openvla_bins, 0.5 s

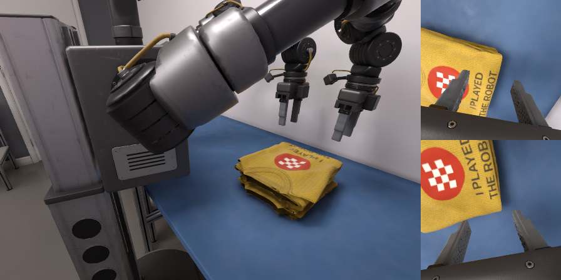R 360 -17 547, -7 91 40, 79 -19 59, 60. L 258 -66 665, -1 94 33, 79 -20 59, 60. Base. Camera 382, -2 -92 -40

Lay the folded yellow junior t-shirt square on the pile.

126 109 114 128 131 120 184 117 102 127 133 134 127 186 128 128 128
